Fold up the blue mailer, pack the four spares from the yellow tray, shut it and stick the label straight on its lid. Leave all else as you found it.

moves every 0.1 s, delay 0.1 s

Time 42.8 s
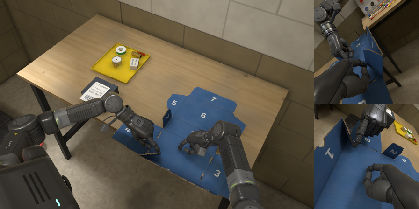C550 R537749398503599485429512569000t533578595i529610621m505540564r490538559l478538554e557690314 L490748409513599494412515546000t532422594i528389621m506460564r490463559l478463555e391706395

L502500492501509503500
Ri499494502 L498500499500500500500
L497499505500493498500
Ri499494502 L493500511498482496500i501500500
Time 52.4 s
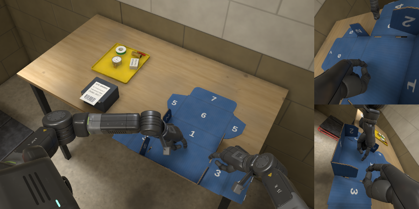C550 R560733377499599514439488578000t533578595i529610621m505540564r490538559l478538554e573654284 L512748405484599501410486458000t532422594i529389621m506460564r490463559l478463555e419701396

R487488524518496501500e502511501 Li500500499
R490487525519498500500e502512502 Li500499499
R492487525519500498500e502512500 Li500500499
R495488524518501497500e501512502 Li500502501
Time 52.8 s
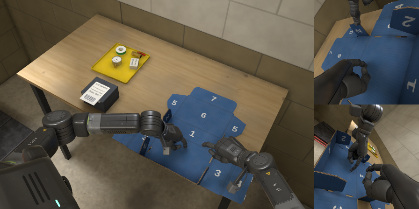C550 R555728387496593537435469570000t533578595i529610621m505540564r490538559l478538554e574657285 L512748405484599501410486458000t532422594i529389621m506460564r490463559l478463555e419701396

R498488523517503496500e502513501
R501489523516504495500e501513503 Li500503501
R505492520514506493500e502516500 Li499503501
R507494517511507492500e501513501
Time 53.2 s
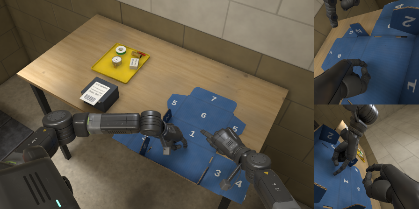C550 R554723397502582557436457564000t533578595i529610621m505540564r490538559l478538554e574662285 L512748405484599501410486458000t532422594i529389621m506460564r490463559l478463555e419701396

R509500513508508492500e502517499
R509501511506507491500e501515500 Li499503502
R509507507503507490500e501515501
R508507504500506490500
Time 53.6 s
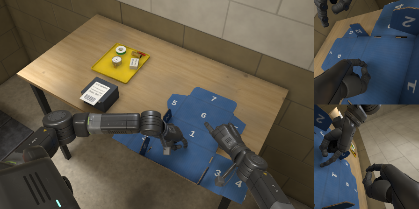C550 R558722403516574565438456565000t533578595i529610621m505540564r490538559l478538554e575668286 L513748405484599501410486458000t532422594i528389621m506460564r490463559l478463555e419702396

R506514500497504491500 Li500503501
R505513498494504494500e501516498
R504510499492506499500e500515500
R502504500489508508500e499514502 Li500503501
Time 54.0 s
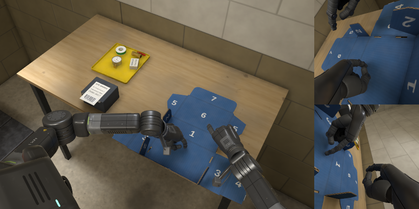C550 R562726404529573562438465570000t533578595i529610621m505540564r490538559l478538554e575673286 L513748405484599501410486458000t532422594i529390621m506460564r490463559l478463555e419701396

R503497500488510514500e498511504 Li500504501
R504497494484509514500e499509501
R506500485482505509500e500507499
R507501478481500504500e501505497
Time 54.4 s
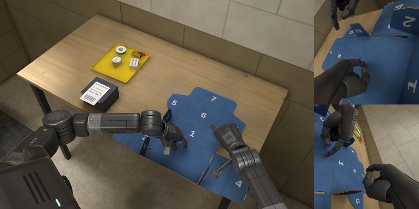C550 R563728403524586545451471582000t533578595i529610621m505540564r490538559l478538554e574678286 L513748405484599501410486458000t532422594i529390621m506460564r490463559l478463555e419701396

R505500474482496502500e501502495
R502499474484494502500e501502496
R499496475486493502500e501502496 Li499504502
R497495476487492503500e501502496
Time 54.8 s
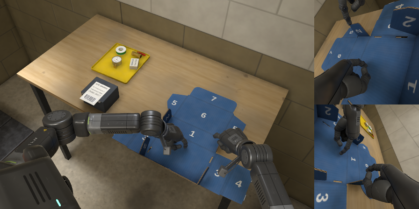C550 R565729393519595524450489586000t533578595i529610621m505540564r490538559l478538554e575679285 L513748405484599501410486458000t532422594i529390621m506460564r490463559l478463555e419701396

R496494477489491503500e501502497
R496494480490491503500e500502498
R496494483492492503500e500502499 Li500505502
R496493486494493503500e500501499
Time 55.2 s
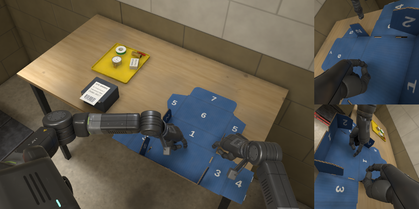C550 R564727383513599511440500580000t533578595i529610621m505540564r490538559l478538554e575680283 L513748405484599501410486458000t532422594i529390621m506460564r490463559l478463555e419701396

R496495488495495502500
R497495491497496502500
R498497495498498501500
R499498498
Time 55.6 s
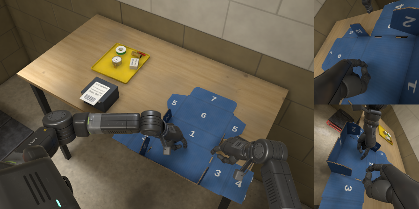C550 R562725378509599505434503575000t533578595i529610621m505540564r490538559l478538554e575680283 L513748405484599501410486458000t532422594i529390622m506460564r490463559l478463555e419701396

hold
hold
Rt500499501 Li499504501
Rt499487514i499499501m500499510
Rt495460529i497497502m500507536r500500502l500500501
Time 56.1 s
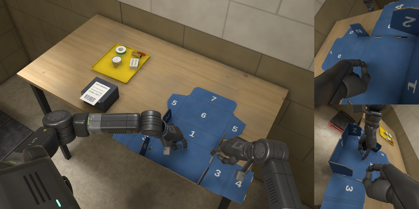C550 R562725377509600504434503575000t533577595i529610621m505540564r490538559l478538554e575680283 L513748405484599501410486458000t532422594i529390621m506460564r490463559l478463555e419701396

Rt489432529i496496503m500536556r500501505l500500503 Li499505501
Rt487433517i496496502m500559549l501500503
Rt487446501i498498501m501554525r500502504l501501504
Rt492470495m502532504r500502503 Li499506502
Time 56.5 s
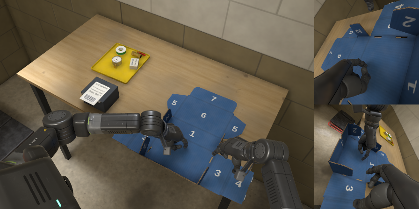C550 R562725377509600504434503575070t521509628i524606624m505581625r490539563l478538557e575680283 L513748405484599501410486458000t532422594i529390621m506460564r490463559l478463555e420701396

Rt496486496m501516499r500501501l500501501
Rr500501501l500501501
Li500506503
Li500507503
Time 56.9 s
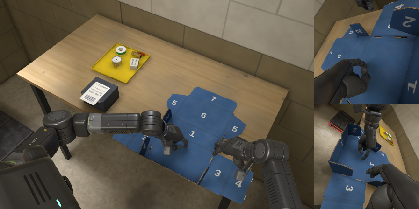C550 R562725377509599504434503575096t516488623i524606624m506606625r490540565l478539559e575680283 L513748405484599501410486458000t532422594i529390621m506460564r490463559l478463555e420701396

hold
Li500505502
Rt499502501i500498501m500499500
R499500500500498500500t499512501i500490501m500493500 L497502499
R499500501501496499500t500517501i500485501m500488500 L497494498
R498501502502495499500i500487500m500487500 L498488498i499506502
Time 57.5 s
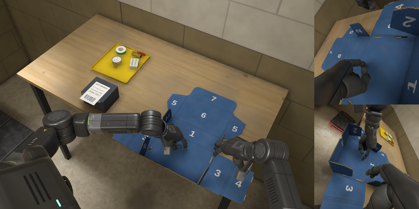C550 R562725377509599504432503574090t515495624i524599626m506602625r490540566l478539560e575680283 L513748405483599501410485458000t532422594i529390621m506460564r490463559l478463555e420701396

R497500501503495498500t500511500i500489500m500487500 L499485499
R497500501503495498500t500512500i500488500m500488500 L500488498500501500500i500497499
R498500503503495498500t500514500i500488500m500488500 L502494498500503499500i500495498
R498501507503494499500t500512500i500488500m500488500 L504499497500507497500
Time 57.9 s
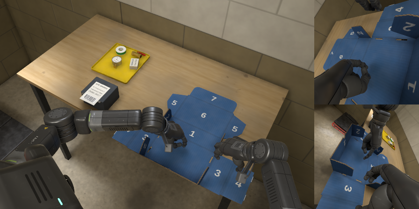C550 R562726378511599509428502569057t515511624i524583625m506585625r490540566l478539560e575681283 L513744405482598501410484459000t532422594i528393623m506460564r490463559l478463555e421699396

R499501511503494499500t500510500i500488500m500488500 L507502497499511495500i500498499
R499501515503495498500t500508500i500495500m500489500 L509503497499513494500
R500500519503495498500t500502500i500495500m500495500 L509503496500514494500
R499500522503495498500t500502500i500497500m500496500 L509502495500514494500
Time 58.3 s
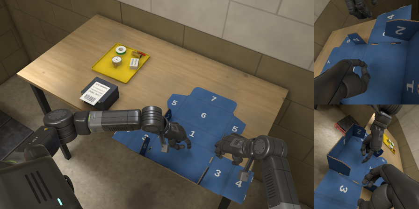C550 R562727383512598513423501563032t515524624i524571625m506571625r490540566l478539560e574682286 L516745404488599502405489472000t532422594i528390621m506460564r490463559l478463555e420700396

R499500524502495498500t500501500m500499500 L509502495500514493500
R499500525502495498500t501510498i499494499m500495499r500500498l501500498 L509502496499513493500
R500499526503495498500t500501500i500499500m500499500r500500501l501500500 L509502496500514493500
R500499527503495498500i500501500r500500501 L510502496500514494500
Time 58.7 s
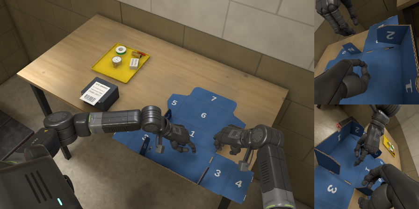C550 R562727393513598517418501558023t516528624i523566625m506567625r490541565l479539559e570683296 L521746402497600503400497491000t532422594i528390621m506460564r490463559l478463555e420702395

R500500526503495498500l500500501 L510503496500513494500
R500501525503495499500 L509505496499512494500
R500502522502496499500 L506509497499510495500
R499504519502497499500 L504513498500507497500
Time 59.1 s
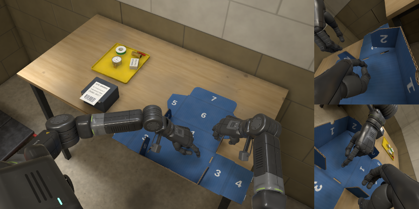C550 R563728404513597522415500552028t515525624i524568625m506568625r490541566l479539560e564683307 L525748401505600503401505509000t532422594i528390621m506460564r490463559l478463555e421705394

R499506515502497498500 L501515498
R499510511 L500515498
R498511507 L499512499
R498510504 L498513499500500501500
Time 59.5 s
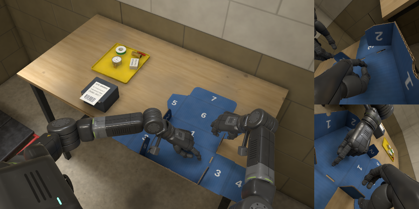C550 R563731410513596524413500549028t515525624i524568625m506568625r490541566l479539560e557683315 L526752400509600503401508513000t532422594i528389621m506460564r490463559l478463555e422707392

hold
Li500502501
hold
hold
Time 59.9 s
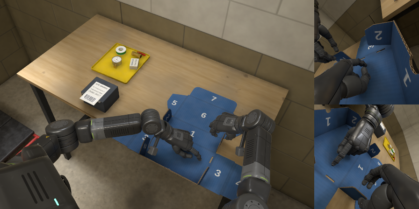C550 R562733410514596524413500549028t515525624i524568625m506568625r490541566l479539560e555684317 L526753401512599502402511513000t532422594i529388620m506460564r490463559l478463555e421709392

Li500504502
hold
R502499499
R502499498 Li500506503
Li500507503
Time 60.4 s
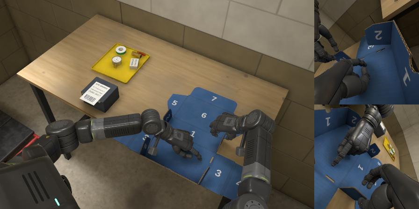C550 R562733410514596524413500549028t515525624i524568625m506568625r490541566l479539560e555684317 L526753401512599502402511513000t532422594i529387620m506460564r490463559l478463555e421709392

R501499499
Li500507503
Li500508503
R501500500t500504500i500497500m500497500
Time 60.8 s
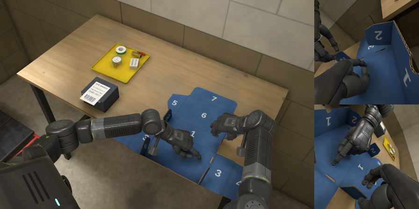C550 R563733410514596524413500549028t515525624i524568625m506568625r490541566l479539560e555684317 L526753401512599502402512513000t532422594i529388621m506460564r490463559l478463555e421709392

R503507500t500505500i500495500m500496500
R505515501t500505500i500495500m500495500 Li500508503
R505519502t500504500i500495500m500495500 Li500508503
R504516503500499500500t500504500i500495500m500495500 Li500509503
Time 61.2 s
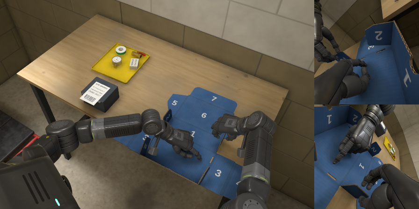C550 R564736410514596524413500549020t515529624i524564625m506564625r490541566l479539560e554685318 L526753401512599502402512513000t532422594i529388621m506460564r490463559l478463555e421709392

R503509501t500504500i500495500m500495500
Rt500504500i500495500m500495500
Rt500504500i500495500m500495500 Li500510503
Rt500504500i500494500m500495500
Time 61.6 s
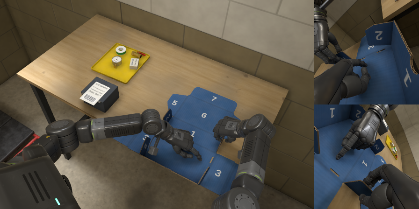C550 R565740411513596524413500549009t515534624i524558626m506558625r490541566l479539560e550686322 L526753401512599502402512513000t532422594i529389621m506460564r490463559l478463555e421709392

Rt500504500i500494500m500495500
Rt500505500i500495500m500495500
Rt500502499i499498499m500500499 Li499510504
Rt501513495i498494497m499496497r500500498l500500498 Li499511504
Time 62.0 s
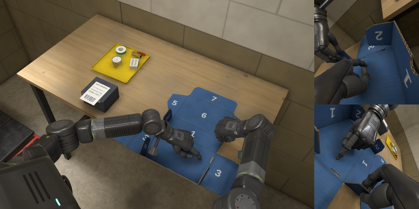C550 R565740411514596524413500549001t515537625i524553626m506552626r490541566l479539560e550686322 L527753401512599502402512513000t532422594i529389621m506460564r490463559l478463555e421709392

Rt502523490i497489495m499491495r500500497
Rt503527487i496486493m499488493l501500497
R499496498t503526488m499489494r500500497
R497493495501500500500i496485493m499489494r500500497l501501497
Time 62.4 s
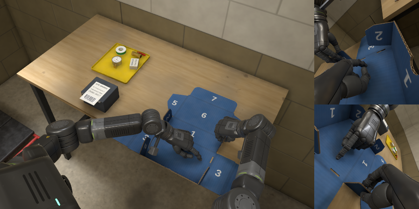C550 R565740411513596524413500549000t515539624i524553626m506552624r490540564l479539558e550686322 L527753401512599502402512513000t532422594i529389621m506460564r490463559l478463555e421709392

R494489490502500499500e525501476 Li500512503
R492488486503500499500r500500497l500500498
R490488484503500499500l500500498
R488490483502500499500r499500497l500500498 Li498512504
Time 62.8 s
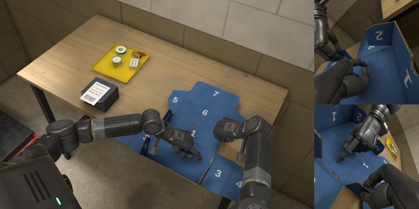C550 R563738409515595526413500548000t515539624i521552625m505552624r491540560l479540555e558687314 L527753400512599501402512513000t532422594i530389621m506460564r490463559l478463555e421709392

R487492482502500499500 Li497512504
R487495481502500499500r500501498l500501498 Li496512504
R487498481502500500500
R487500481502500500500
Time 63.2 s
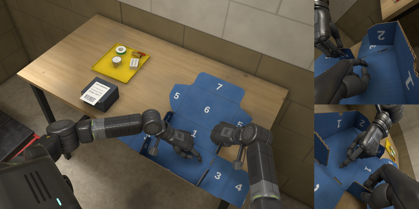C550 R560736402517594529413501549000t514539624i520552625m505551624r490540558l479540552e565688303 L527753400512599501402512514000t532422594i532389621m506460564r490463559l478463555e421709392

R487503481502500499500t504527488r499501499l500501499 Li495513505
R488506481502500499500 Li494513505
R489509482501500499500e508502481
R490512483501500500500i500487494r500502499 Li494513504
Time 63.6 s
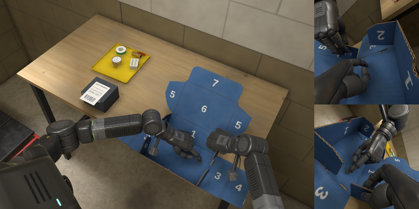C550 R556736396519592533413500549000t513539624i520552625m505551624r490542556l478542551e570690294 L527753400512599501402512514000t532422594i532390621m506460564r490463559l478463555e421709392

R490515484501500500500 Li493512504
R492517486500500500500
R495513491i497489495m500491496 Li493512504
hold
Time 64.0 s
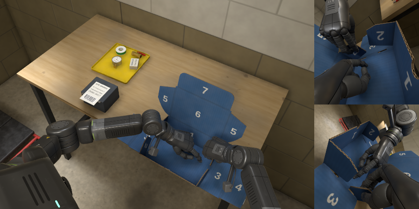C550 R553740391520591536413499549000t513539624i524551625m505551623r490543556l478542551e572691288 L527753399512599501402512514000t532422594i530390622m506460564r490463559l478463555e421709392

R499506499 Li494512503
hold
hold
Li494513503
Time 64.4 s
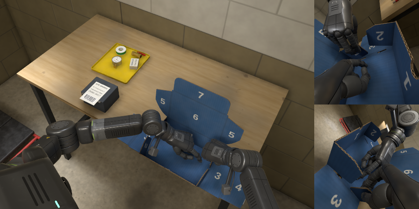C550 R552741390520591536413500549000t513539624i522551625m507551624r490543556l478542551e572692287 L527753399512599501402512515000t532422594i529390621m506460564r490463559l478463555e421709392

R499505498499501500500t507533483i497485493m498487494 L497506503501500505500i494513504
R498505494499504500500t508534482i497484493m498487493 L499499501501502505500
R498505492498505500500 L497492502502502505500e504488504
Ri498483492 L492486503e498486507
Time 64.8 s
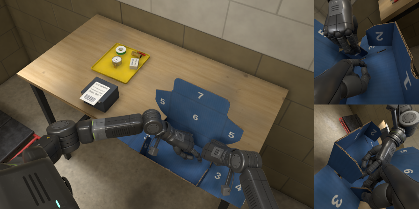C550 R552741389521591536414500551000t512540624i521552625m505551624r490543556l478542551e573692286 L527753399511599501402511517000t532422594i527391622m506460564r490463559l478463555e422709392

L480479505502496504500i498509502
R498503497 L467470504502490504500i502497499
R497503498500503499500t509534482i496486493 L456464505502484503500i505491498
R494504500502509498500 L450463504500479501500i505489497
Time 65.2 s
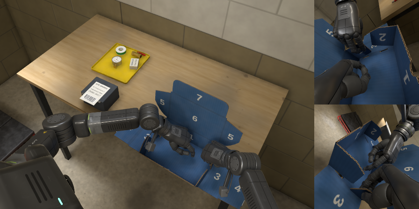C550 R552741388522591535415500553000t512539624i524550625m505551624r490543556l478542551e573691284 L520745401506600504401505512000t532422594i523402625m506460564r490463559l478463555e417704396

R492504502504515496500 L446467503496476498500i503492497
R490504503505518495500 L443472503492475493500
R489504505505519494500t510535481i493488494 L441476503489474490500i501498499
R489504506505520494500 L441480504487474487500
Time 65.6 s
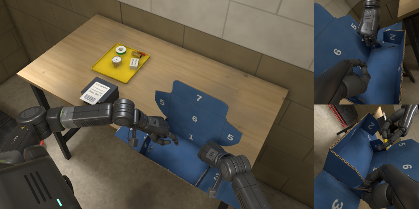C550 R550741389532588536425500567000t512539624i527549624m505551624r490543556l478542551e574690283 L500732402508600502402508482000t532422594i528391621m506460564r490463559l478463555e395700398

R490504507505520493500 L444484505486473486500
R492503507505520493500i495485493 L449491507485473487500
R493503508504520492500 L454498509485473488500
R494502509504521492500 L458505511484473488500e449487474
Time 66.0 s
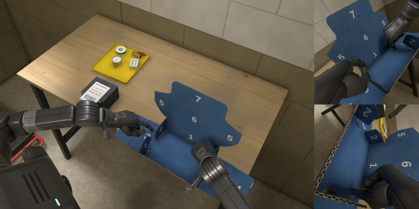C550 R547742391548582531445500584000t512539624i523551625m505552624r490543556l478542551e571695287 L479726404528596491418519446000t532422594i529390621m506460564r490463559l478463555e368699390

R496503508503517493500 L461511514484473488500e456484475
R498505505502511496500 L464514516484473488500
R500508501501505498500t512534481i497484492 L465515515484473489500
R501511499500502499500 L467516515484473489500
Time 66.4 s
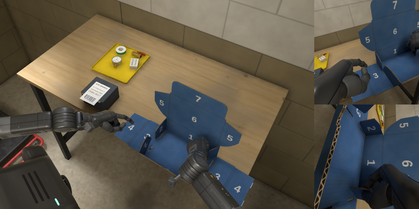C550 R545742394561576523465500594000t512540624i522551625m505552625r490543556l478542551e566701294 L464729409548587485447515417000t532422594i529390621m506460564r490463559l478463555e350694380

R503513498 L469515514485475490500
R503515499 L475513512487479491500
R503516499 L483508509491485494500
Rt507534482m500486491 L493505505495492497500
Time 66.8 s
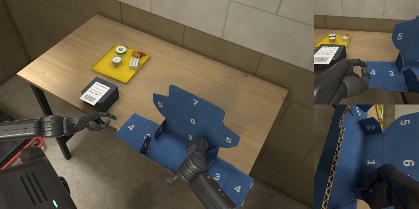C550 R545743394562575524466498594000t513539624i525550625m505551624r490543556l478542551e565702294 L452734414564576488478503402000t532422594i529390621m506460564r490463559l478463555e341688374

hold
hold
hold
hold
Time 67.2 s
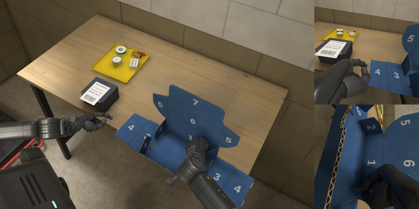C550 R545743394562575524466498594000t511538624i525549624m505550623r490543556l478542551e565703294 L449736415567574489485499401000t532422594i529390621m506460564r490463559l478463555e340687373

hold
L503500501
L504501502
L504501502
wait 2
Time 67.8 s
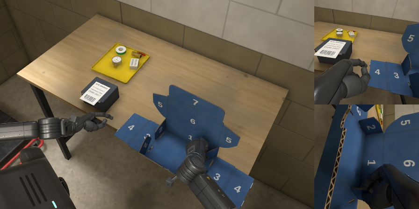C550 R545743394562575524466498594000t511538624i525549624m505550623r490543556l478542551e565703294 L450736416567574489485499401000t532422594i529390621m506460564r490463559l478463555e341688373

hold
Lt500505507i499501501m500501503
Lt498524521i498502502m500501520r500499501
Lt491558532i496505503m500477551r500499503l500500501
Lt487572524i496505503m500446556l501499503
Lt487560509i497502501m501436538r500498505
